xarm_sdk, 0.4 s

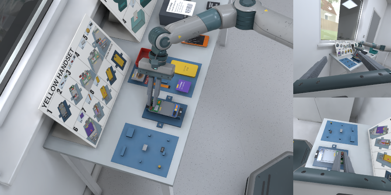R 728 -99 63, 3 59 -81, 100 -6 0, 11. L 472 464 287, 72 -69 -7, -65 -71 27, 128. Base. Camera 444 546 1407, 20 -43 -88, -96 -26 -10
right.set_servo_cartesian([727.5, -99.3, 63.1, -179.8, -36.3, 86.4])
right.set_gripper_position(70)
left.set_servo_cartesian([472.0, 463.5, 287.2, 104.6, -73.9, 32.0])
left.set_gripper_position(850)
base.move(0.0, 0.0, 0.0)

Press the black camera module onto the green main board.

right.set_servo_cartesian([727.1, -100.7, 59.7, -179.8, -36.2, 86.4])
right.set_gripper_position(40)
left.set_servo_cartesian([472.0, 463.6, 287.2, 104.6, -74.0, 32.0])
base.move(0.2, -0.2, 0.0)
